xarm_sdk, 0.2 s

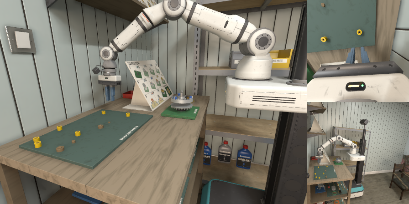R 722 212 920, 3 7 -100, 100 -3 2, 17. Base. Camera 200 888 1117, 37 -89 -26, -93 -38 -2
arm.set_servo_cartesian([722.0, 211.6, 919.8, 178.6, -3.9, 88.4])
arm.set_gripper_position(135)
base.move(0.0, 0.0, 0.0)

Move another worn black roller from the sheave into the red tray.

arm.set_servo_cartesian([668.1, 232.9, 935.4, 179.4, -6.5, 96.4])
